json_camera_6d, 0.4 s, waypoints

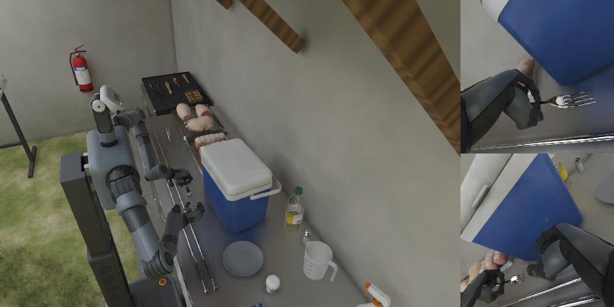R -191 267 1674, -15 -41 90, 96 18 23, 35, tips 17 21 123, 26 73 124, 6 73 125, -15 73 121. L -256 176 1879, 15 67 73, -76 55 -34, 0, tips 17 -36 107, 24 -51 109, 6 -44 70, -13 -41 63. Camera 1363, 1 -80 -60
{"right": {"position": [-0.191, 0.267, 1.674], "rotation": [0.257, -0.896, -0.362, 0.955, 0.179, 0.235], "gripper": 0.035, "thumb": [0.017, 0.021, 0.123], "index": [0.026, 0.073, 0.124], "middle": [0.006, 0.073, 0.125], "ring": [-0.015, 0.073, 0.121]}, "left": {"position": [-0.256, 0.176, 1.879], "rotation": [0.628, 0.505, -0.592, -0.763, 0.548, -0.343], "gripper": 0.000, "thumb": [0.017, -0.036, 0.107], "index": [0.024, -0.051, 0.109], "middle": [0.006, -0.044, 0.070], "ring": [-0.013, -0.041, 0.063]}}

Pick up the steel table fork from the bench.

{"right": {"position": [-0.193, 0.266, 1.680], "rotation": [0.257, -0.896, -0.362, 0.956, 0.179, 0.234], "gripper": 0.035, "thumb": [0.017, 0.020, 0.123], "index": [0.026, 0.072, 0.124], "middle": [0.006, 0.073, 0.125], "ring": [-0.015, 0.074, 0.121]}, "left": {"position": [-0.250, 0.160, 1.846], "rotation": [0.519, 0.610, -0.599, -0.789, 0.612, -0.061], "gripper": 0.000, "thumb": [0.018, -0.040, 0.106], "index": [0.024, -0.047, 0.107], "middle": [0.006, -0.044, 0.071], "ring": [-0.013, -0.041, 0.063]}}
